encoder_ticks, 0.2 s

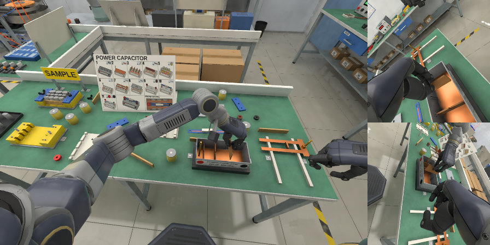R joints 94 61 -61 101 99 -105 -60, 333 -378 207, 0 0 -100, 41 91 0, 13, tips 17 27 106, 17 66 108, 6 44 74, -10 40 66, -22 40 59. L joints 3 59 -64 76 72 -68 -31, 448 -142 129, 0 -5 -100, -1 100 -5, 0, tips 14 -40 124, 24 -52 125, 5 -52 125, -10 -43 56, -22 -42 51. Torso joints 591. Base. Head 6 50. Camera 110 6 647, 64 7 -77, 11 -99 0
3122,2737,1353,3198,3176,851,1371,13,17,27,106,17,66,108,6,44,74,-10,40,66,-22,40,59,2086,2717,1320,2910,2867,1269,1700,0,14,-40,124,24,-52,125,5,-52,125,-10,-43,56,-22,-42,51,591,0,0,2048,2120,2618

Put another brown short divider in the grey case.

3122,2738,1353,3198,3177,851,1371,13,18,27,106,18,66,107,6,44,74,-10,40,65,-21,40,59,2081,2721,1313,2908,2854,1269,1704,0,17,-60,115,21,-42,121,6,-41,119,-10,-44,56,-22,-42,51,591,0,0,2048,2119,2618
